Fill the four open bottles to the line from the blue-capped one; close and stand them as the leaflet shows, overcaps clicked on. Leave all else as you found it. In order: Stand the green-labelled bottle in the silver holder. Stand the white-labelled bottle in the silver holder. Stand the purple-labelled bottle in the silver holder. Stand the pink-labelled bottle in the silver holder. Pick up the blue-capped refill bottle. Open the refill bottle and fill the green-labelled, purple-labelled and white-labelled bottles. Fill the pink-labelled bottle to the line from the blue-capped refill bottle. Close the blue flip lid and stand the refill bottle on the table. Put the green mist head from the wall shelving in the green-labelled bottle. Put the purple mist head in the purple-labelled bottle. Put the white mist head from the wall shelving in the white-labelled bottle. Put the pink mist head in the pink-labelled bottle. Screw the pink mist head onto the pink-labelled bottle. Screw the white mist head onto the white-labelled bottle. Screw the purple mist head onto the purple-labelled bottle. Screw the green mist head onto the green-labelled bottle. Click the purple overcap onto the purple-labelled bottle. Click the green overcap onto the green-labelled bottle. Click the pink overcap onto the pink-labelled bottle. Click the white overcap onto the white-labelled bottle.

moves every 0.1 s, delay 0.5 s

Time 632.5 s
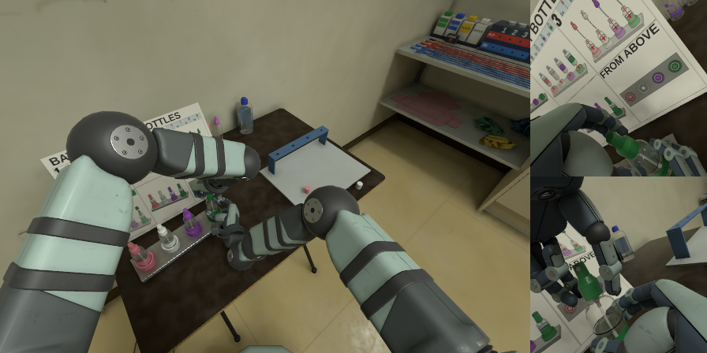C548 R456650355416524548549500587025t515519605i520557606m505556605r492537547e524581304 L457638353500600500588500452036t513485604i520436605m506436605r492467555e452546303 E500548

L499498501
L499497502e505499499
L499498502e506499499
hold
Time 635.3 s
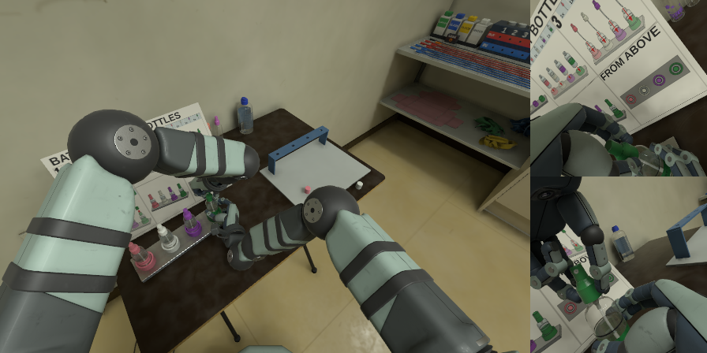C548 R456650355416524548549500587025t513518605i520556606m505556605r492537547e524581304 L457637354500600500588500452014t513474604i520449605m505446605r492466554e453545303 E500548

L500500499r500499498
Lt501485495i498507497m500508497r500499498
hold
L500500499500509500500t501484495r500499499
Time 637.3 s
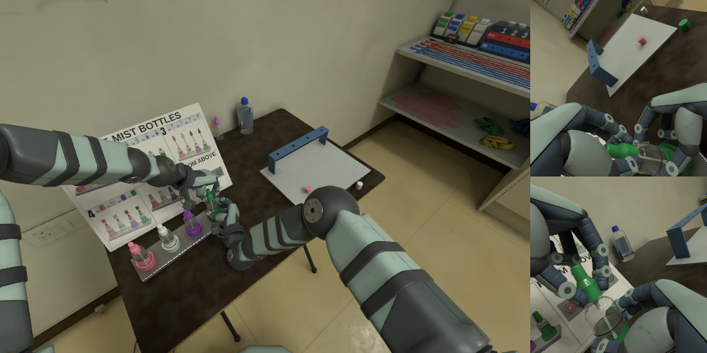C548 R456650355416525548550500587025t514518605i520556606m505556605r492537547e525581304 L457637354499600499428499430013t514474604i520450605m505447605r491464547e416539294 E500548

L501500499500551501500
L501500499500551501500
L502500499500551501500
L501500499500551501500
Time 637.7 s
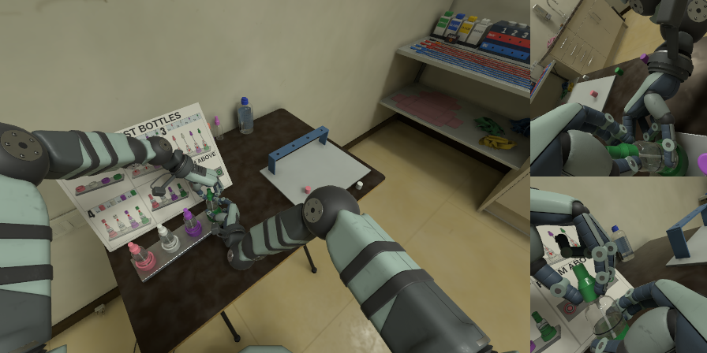C548 R456650355416525548550500587025t515519605i520556606m505556605r492537547e525581304 L457637354500600500400500507013t514474604i520450604m505447605r491464547e422552302 E500548

Rt501529490m500488496 L502500498500551501500t498482493i498507498
L502499497501551501500
L503499497501551500500
L502499498500551501500
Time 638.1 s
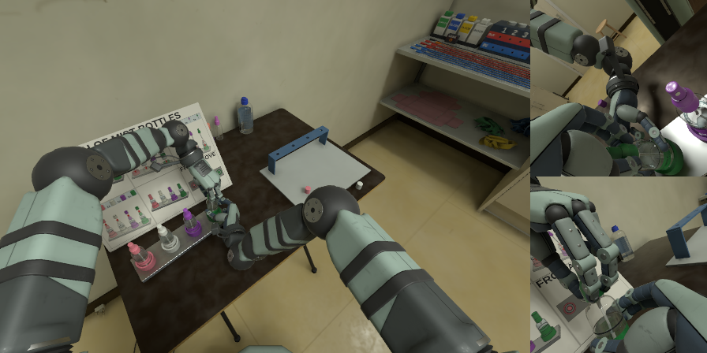C548 R456650355416525548549500587025t515519605i520556606m505556605r492537547e525581304 L456637354500600500432500574013t514474604i520450604m505447605r491464547e433570308 E500548

L502499498500551501500
L502499498501542501500
L501499498501522500500
hold
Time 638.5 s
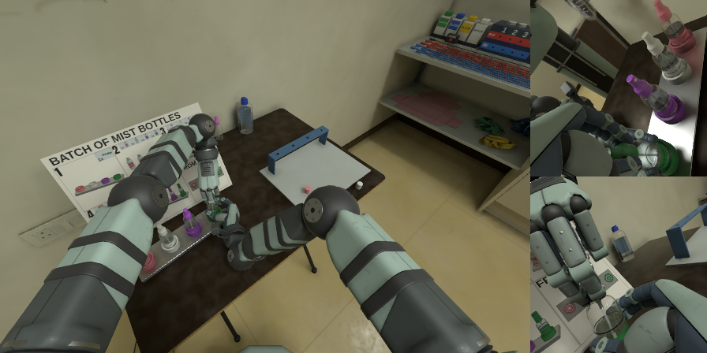C548 R456650355416524548549500587025t515519605i520557606m506556605r492537547e524581304 L456638355501600500492500600013t514474604i520450605m505447604r491464547e445581308 E500548

hold
hold
hold
hold
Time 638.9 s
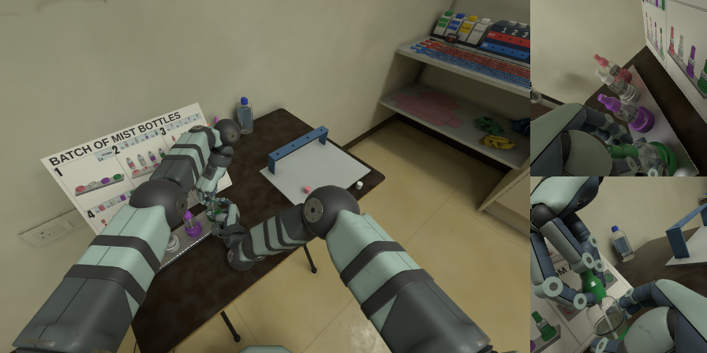C548 R456650354416524548549500587025t514519605i520556606m506556605r492537547e524581304 L456638355501600500561500579013t513474604i520450605m505447605r491464547e452581308 E500548

Lt499491497i499504499m500505498e501499500
Lt501500500i500501500m500501500
Lt500501500i500499500m500499500e501497500
hold
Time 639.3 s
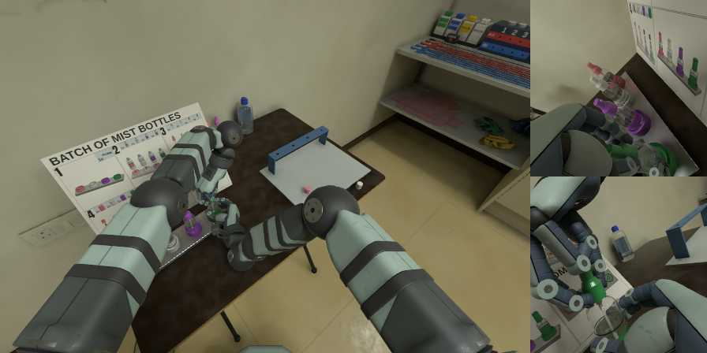C548 R456650354416524548549500587025t514519605i520556606m506556605r492537547e524581304 L456638355501600499562500578013t513474604i520450605m505447605r491464547e452581308 E500548

Lt499500500i500499500m500499500
Lt500501500i500499500m500499500
Lt500505500i500495500m500495500
Lt500508500i500489500m500490500r500501504
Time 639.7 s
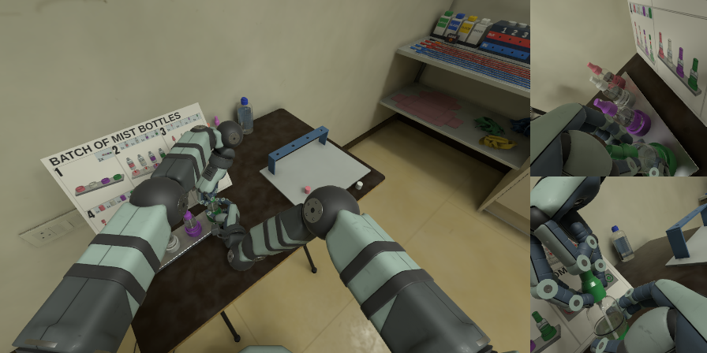C548 R456650354416524548549500587025t514519605i520556606m506556605r492537547e524581304 L456638355501600500562500578015t513475604i520449605m505446604r491464547e452581308 E500548

Li499487499m500490500r500502505
Lt500505500m501495500r500502506
Rt501528490i498486495 Li500498500m501500500r500501504
Lr500500503
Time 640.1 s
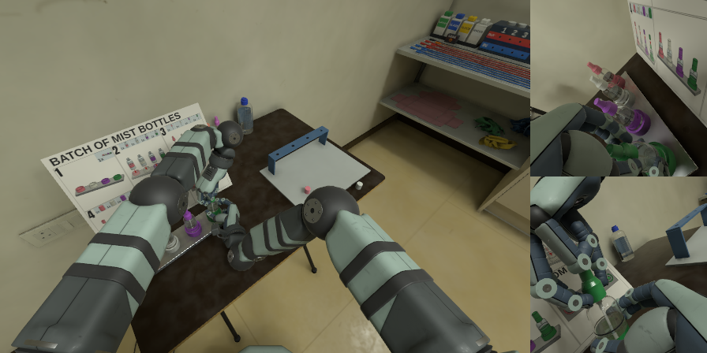C548 R456650354416524548549500587025t514519605i520556606m506556605r492537547e524582304 L457638355501600500562500578019t513477604i520447605m505444605r491464547e452580308 E500548

Li501502501r500500502
L500498498e500497500
Rt502530490 Li500501500e501496500
hold
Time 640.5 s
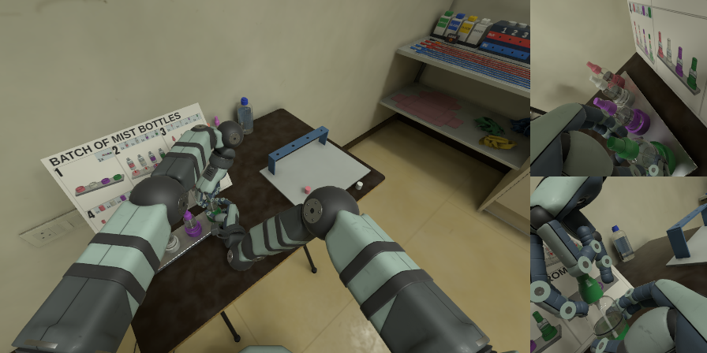C548 R456650354416524548549500587025t514519605i520556606m506556605r492537547e524582304 L457638355501600500562499578037t513484604i519434604m505435605r492466553e452580308 E500548

Le501497500
L500499497
L500498498500495501500
L500500498500486501500
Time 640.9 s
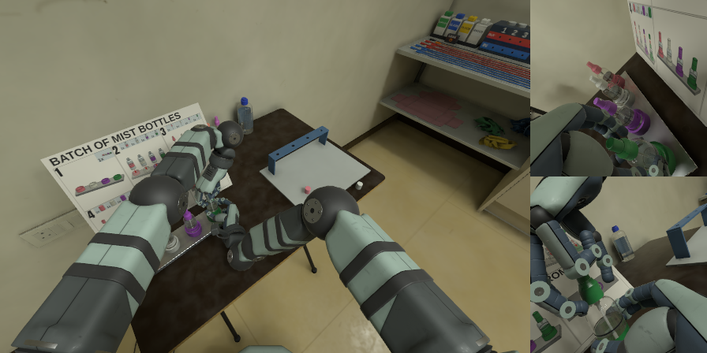C548 R456650354416524548549500587025t514518605i520556605m506556605r492537547e524581304 L457638355501600500562499578037t513485604i520436605m506436605r492466555e452578308 E500548

L500501498500475500500
L500500498500463500500
L500499498500457500500
L500499497500455500500
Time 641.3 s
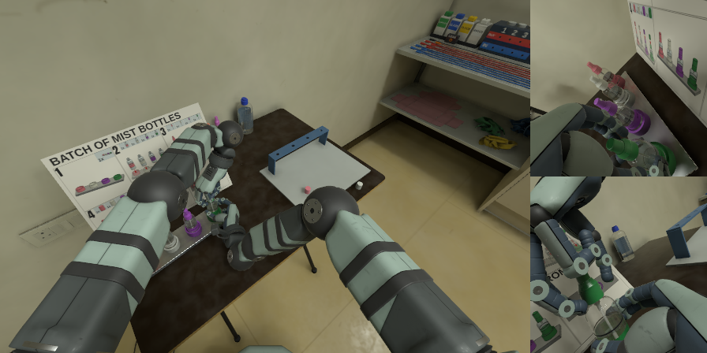C548 R456650355416524548549500587025t514518605i520556605m506556605r492537547e524581304 L457638355501600500562499578036t513485604i520436605m506436605r492466555e453577308 E500548

L499499497500455500500
L499499497500455500500
L500499498500455500500
L500499498501455500500
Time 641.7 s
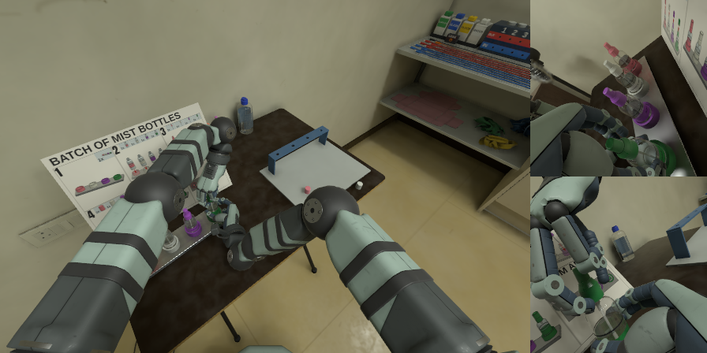C548 R456650355416524548549500587025t514518605i520556605m506556605r492537547e524581304 L457638355500600500531500595036t513485604i520436605m506436605r492466555e451578308 E500548

L500499498501455500500
L501499499500455500500
L501499499500455500500
L500499499501456500500
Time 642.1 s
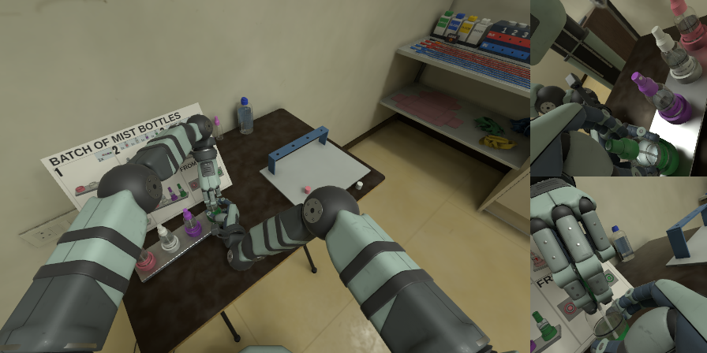C548 R456650354416524548549500587025t514518605i520556605m506556605r492537547e524581304 L457638355500600499456501590036t513485604i520436605m506436605r492466555e438569308 E500548

L500499499501455500500
L501499499501455499500
L501499499501455499500
Rt503530490 L501499500500455500500
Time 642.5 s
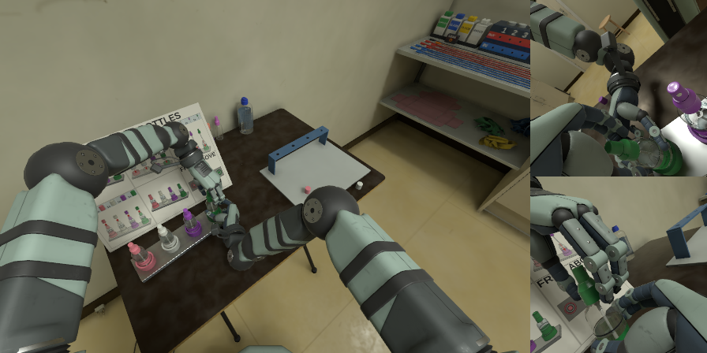C548 R456650355416524548549500587025t514518605i520556605m506556605r492537547e524581304 L457638355499600499413500549036t513485604i520436605m506436605r492466555e426559305 E500548

L500500500500455500500
L501499500501455500500
L501499499501455500500
L501499500501455500500e512494505
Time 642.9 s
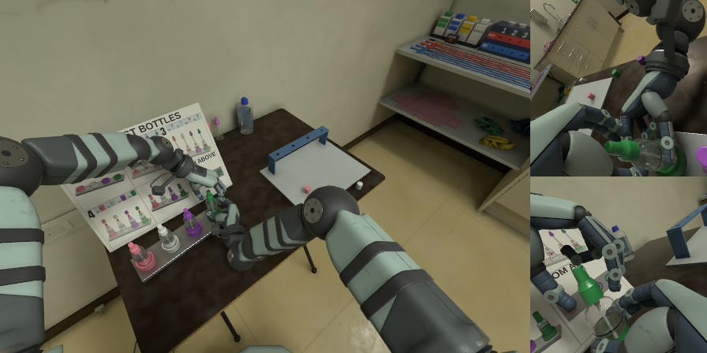C548 R456650355416524548549500587025t514518605i520556605m506556605r492537547e525581304 L457638354500600499401500484036t513485604i520436605m506436605r492466555e412550297 E500548

L501499500501455500500
L501499499500454500500
L501499499500455500500
L502499500500454501500
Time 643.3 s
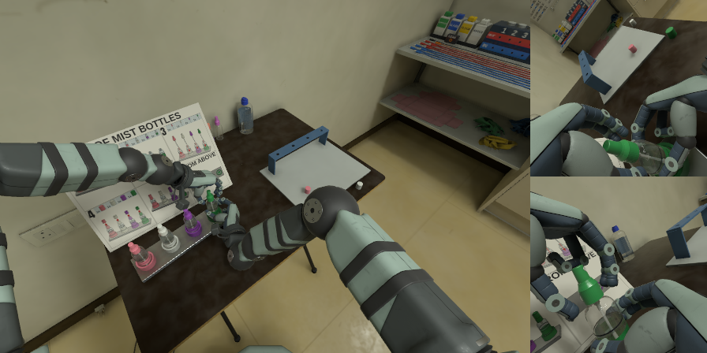C548 R456650355416524548549500587025t514518605i520556605m506556605r492537547e525581304 L457638354501600499433500426036t513485604i520436605m506436605r492466555e406546292 E500548

L502499500501464501500
L502499499501482501500
L500499499500495500500
L500499499
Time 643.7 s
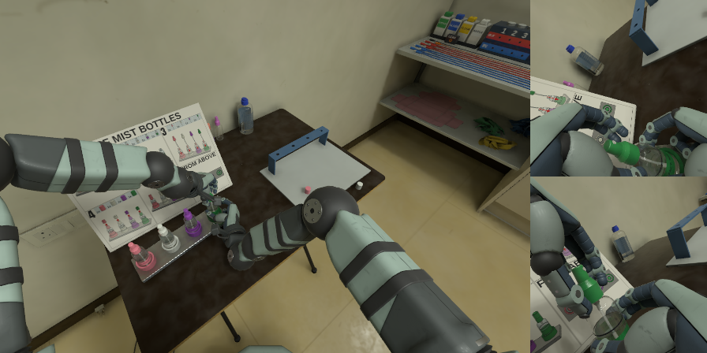C548 R456650355416524548549500587025t514518605i520556605m506556605r492537547e525582304 L457638354502600499494499400036t513485604i520436605m506436605r492466555e415543296 E500548

hold
hold
hold
hold
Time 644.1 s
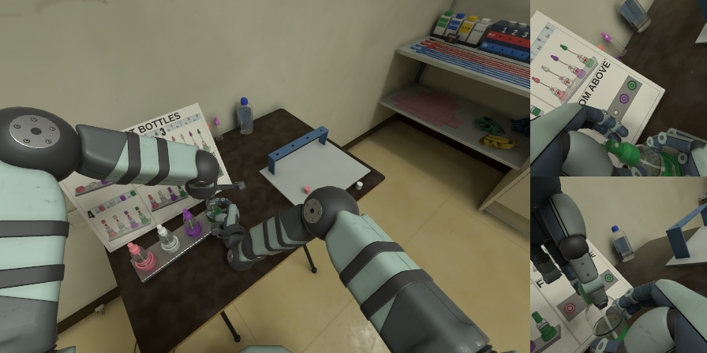C548 R456650355416524548549500587025t514518605i520556605m506556605r492537547e524582304 L456638354501600501541500409036t513485604i520436605m506436605r492466555e430543301 E500548

hold
hold
hold
hold
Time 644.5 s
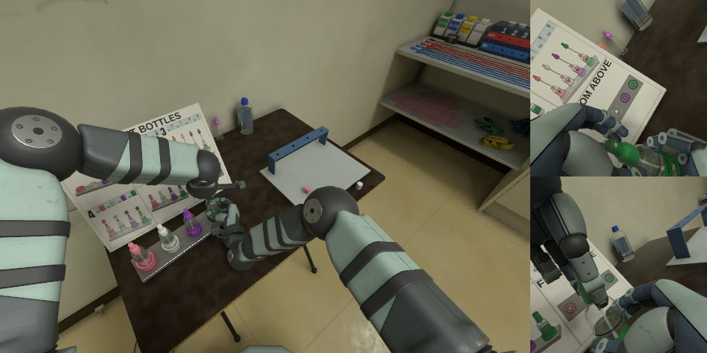C548 R456650355416524548549500587025t514518605i520556605m506556605r492537547e524582304 L457638355501600500542500409036t513485604i520436605m506436605r492466555e430543301 E500548

hold
hold
hold
hold
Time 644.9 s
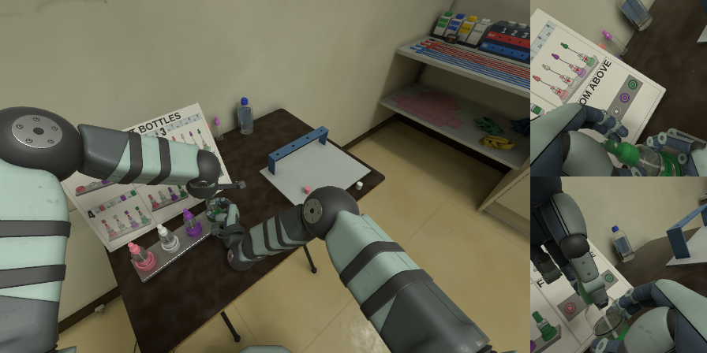C548 R456650355416524548549500587025t514518605i520556605m506556605r492537547e524582304 L457638355501600500542500409036t513485604i520436605m506436605r492466555e430543301 E500548

hold
hold
hold
hold
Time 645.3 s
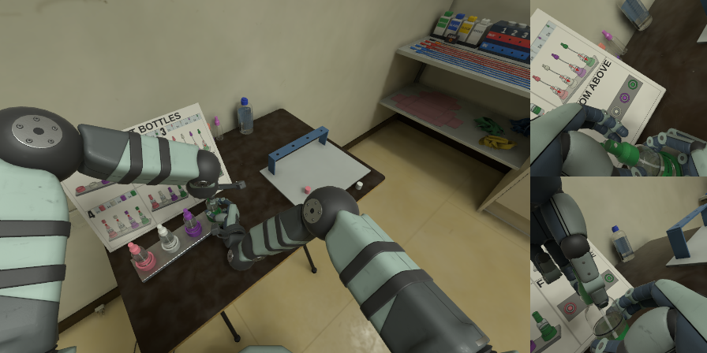C548 R456650355416524548549500587025t514518605i520556605m506556605r492537547e524582304 L457638355501600500542500409036t513485604i520436605m506436605r492466555e430543301 E500548

hold
hold
hold
L499499498
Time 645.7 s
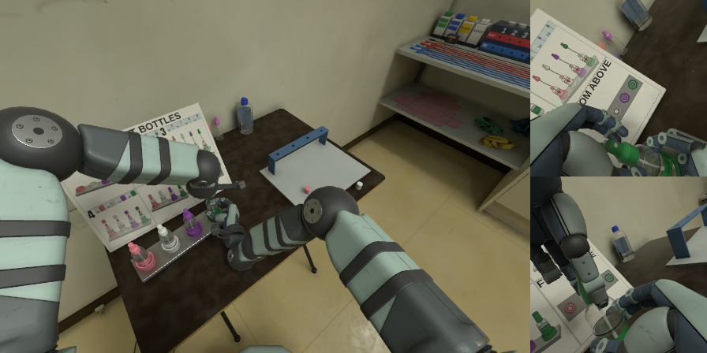C548 R456650355416524548549500587025t514518605i520556605m506556605r492537547e524582304 L457638355501600500542500409036t513485604i520436605m506436605r492466555e430543301 E500548

L498499498
hold
hold
hold
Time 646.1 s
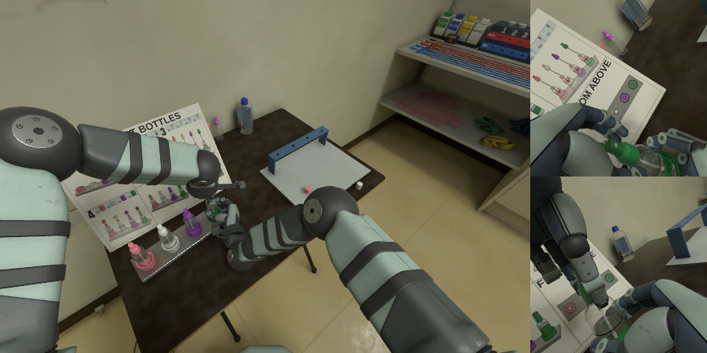C548 R456650355416524548549500587025t514518605i520556605m506556605r492537547e524582304 L457638355501600500542500409036t513485604i520436605m506436605r492466555e430543301 E500548

hold
hold
Lt500499500i500501500
Lt500495500i500505500m500504500
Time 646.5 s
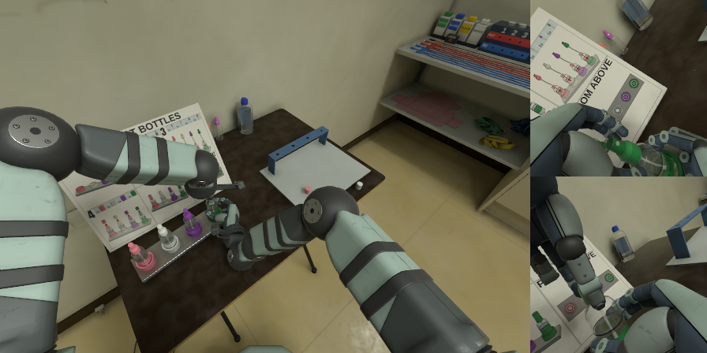C548 R456650355416524548549500587025t514518605i520556605m506556605r492537547e524582304 L456638354501600500542500409036t513485604i520436605m506436605r492466555e430543301 E500548

hold
Li500505500m500504500
Lt500496500i500505500m500504500
Lt500496500i500505500m500504500
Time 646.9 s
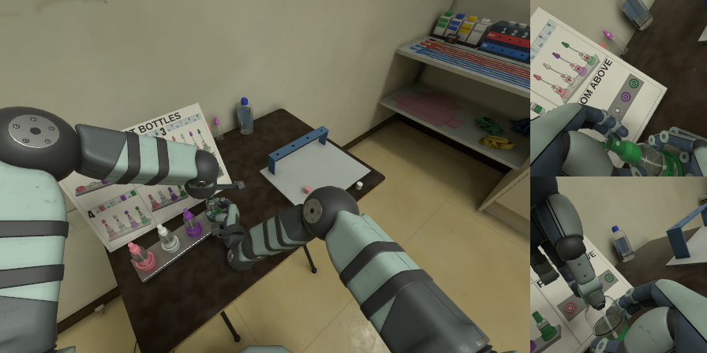C548 R456650355416524548549500587025t514518605i520556605m506556605r492537547e524582304 L456638354501600500542500409036t513485604i520436605m506436605r492466555e430543301 E500548

Li500505500m500504500
Lt500496500i500505500m500504500
Lt500501500i500505500m500504500
Li500500499m500504501
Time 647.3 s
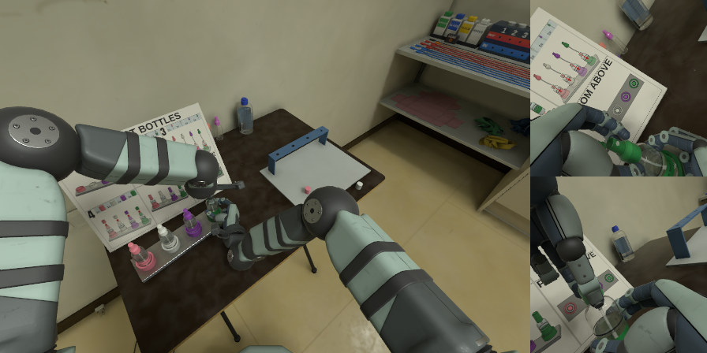C548 R456650355416524548549500587025t514518605i520556605m506556605r492537547e524582304 L456638354501600500542500409028t513481604i520441605m506440605r492466555e430543301 E500548

Li500499500m500504501
Lm500505500
Lm500506500
Lt500496500i499502500m500502499
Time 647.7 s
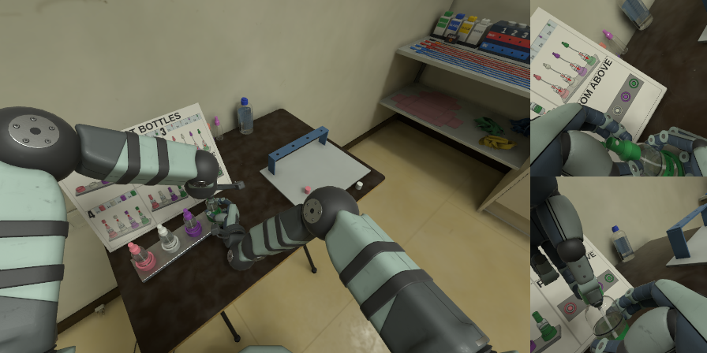C548 R456650355416524548549500587025t514518605i520556605m506556605r492537547e524582304 L456638354501600500542500409020t513478605i520447605m506445605r492466555e430543301 E500548

Lt500489498i499505499m499504498r500500499
Lt501486497i499506498m499504497r500500497
Lm499506497
Lt502486496i499507498m500507497
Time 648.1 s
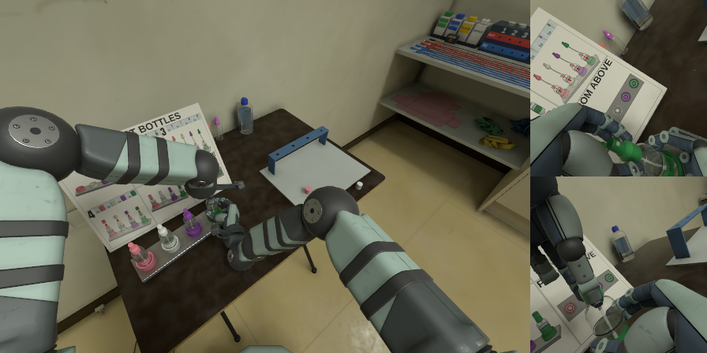C548 R456650355416524548549500587025t514518605i520556605m506556605r492537547e524582304 L456638354501600500542500409019t513479605i520446606m506449606r492466555e430543301 E500548

L500499499500502500500t502484495i499508497m500508496r500500498
L500500499500519500500r500500498e477501494
L500500499500539500500t502483495i499509497m499509496r500500498
L499500499500549500500t501482494i498510497r500500498
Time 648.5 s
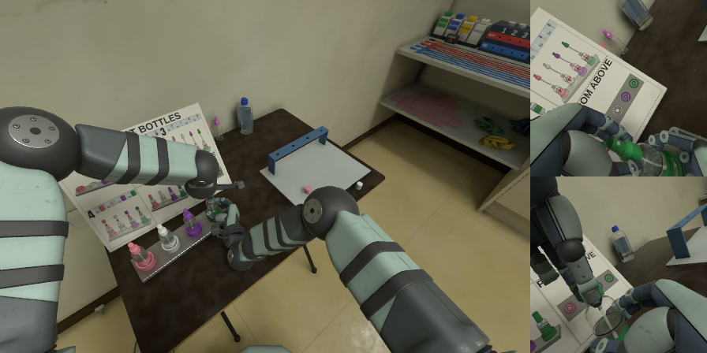C548 R456650355416524548549500587025t514518605i520556605m506556605r492537547e524582304 L456638354501600500542500409015t512477605i520448605m505451605r492466554e430543301 E500548

L499499499500552500500t501480493i498511496m500509496r500499498
Ri498487497m499488495 L500500499500552500500t501477492i498512496m500509496r500499498e465512486
L501500499500553500500t501477491i498513495m500510495
L501500499500552500500r500499499
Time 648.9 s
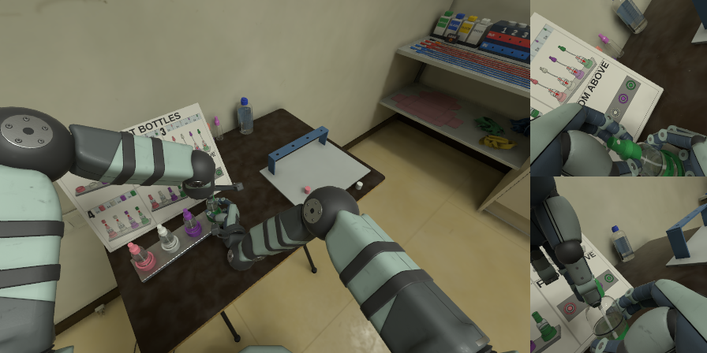C548 R456650355416524548549500587025t515518605i520556605m506556605r492537547e524581304 L456638354501600500524499403014t513476604i520448605m505452605r492466551e420543298 E500548

L501499499500552500500r500499499
Rt503529490i498488496 L501499498500552500500
Rt503528491i498489496m499489496 L501499498500550500500
Rt503527492i499490497m499490496 L500499498499532500500
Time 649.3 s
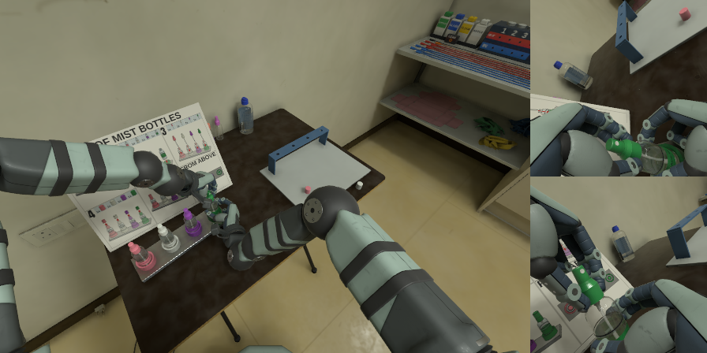C548 R456650355416525548549500587025t514518605i520556605m506556605r492537547e525581304 L456638354501600499459499409013t514476604i520448605m505452605r492465549e408545292 E500548

L500499498499513501500
Rt503529491i499489497m499489496
hold
hold
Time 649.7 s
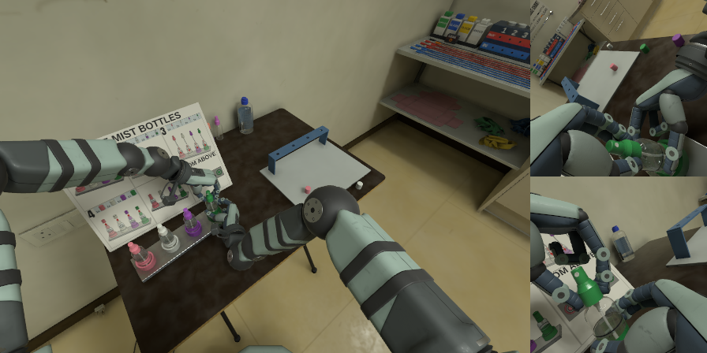C548 R456650355416524548549500587025t514518605i520555606m506556605r492537547e525581304 L456638354501600500404500472013t514475604i520448605m505452605r492464547e411550296 E500548

hold
hold
L500499499500509501500t500477491
L500499499500519501500
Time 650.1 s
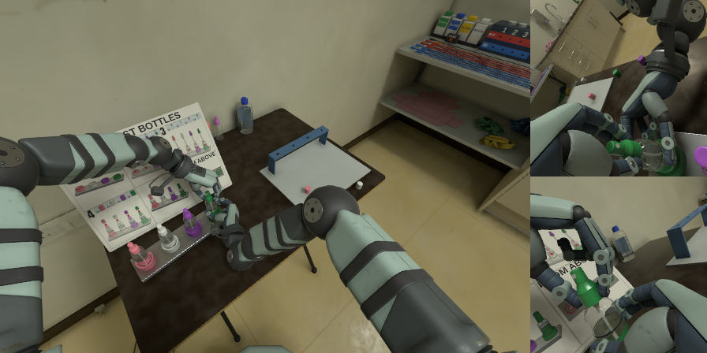C548 R456650354416524548549500587025t514518605i520555605m506556605r492537547e524581304 L456638354500600499400500492013t514475604i520448605m505452605r492464547e413551298 E500548

L500500499500522501500
L500500499500522501500
Rt504528491m499490496 L500499498499523501500
L500499498499523501500
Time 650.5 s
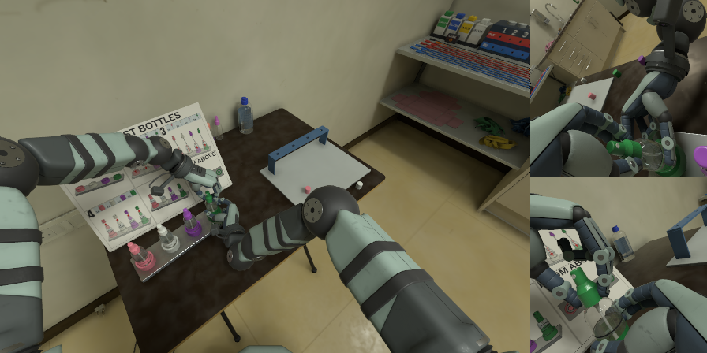C548 R456650354416524548549500587025t513518605i520555606m506556605r492537547e524581304 L456638354500600499400500494013t514475604i520448605m505452605r492464547e414551298 E500548

L500499499500523501500
L500499499500521501500
L500499499500513501500
hold
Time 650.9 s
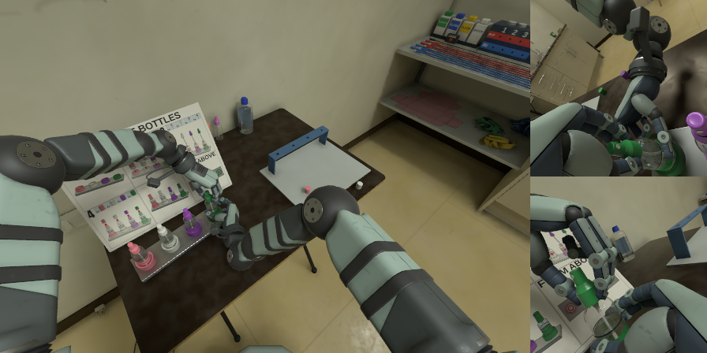C548 R456650354416524548549500587025t514518605i520555606m506556605r492537547e524581304 L456638354501600500403501523013t514476604i520448605m505452605r492464547e419554301 E500548

Lt499477491m499510495
hold
hold
L500499499
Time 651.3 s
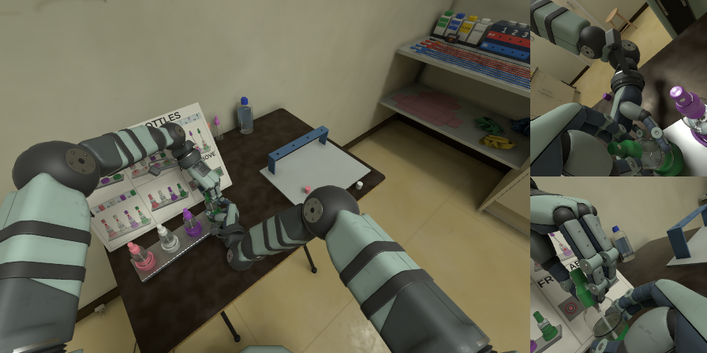C548 R456650354416524548549500587025t514518605i520555606m506556605r492537547e524581304 L456638354501600499417501556013t514476604i520448605m505452605r492464547e427560305 E500548

L500499499
L500499499501505501500
L500499500501514501500
L501499500500520501500
